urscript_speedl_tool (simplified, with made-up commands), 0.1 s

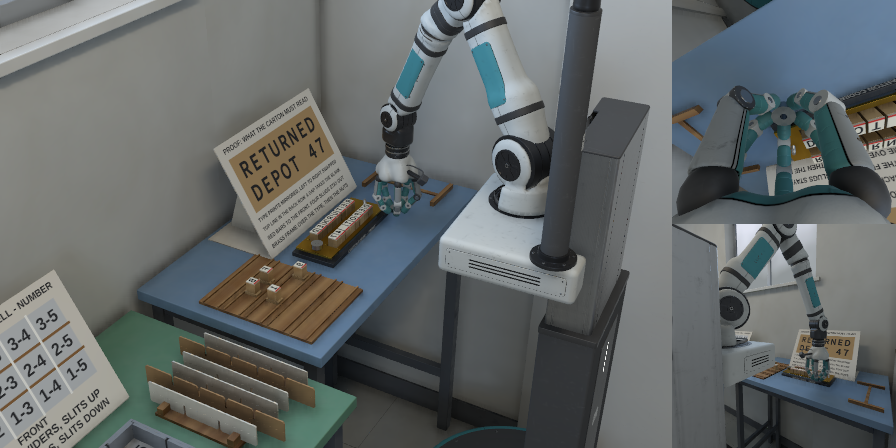R 141 1158 2011, 0 100 0, -95 0 30, 24, tips 0 -21 146, 18 -6 147, 12 16 146, -11 16 146, -19 -7 146. Base. Camera 1220, 0 51 86, 100 1 0

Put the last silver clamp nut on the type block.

speedl(in_tool([-0.048, 0.063, -0.026, -0.03, 0.00, -1.50]), a=5)
rq_move(239)
set_thumb([0.000, 0.000, 0.000])
set_index([0.000, 0.000, 0.000])
set_middle([0.000, 0.000, 0.000])
set_ring([0.000, 0.000, 0.000])
set_little([0.000, 0.000, 0.000])
set_base([0.000, 0.000, 0.00])
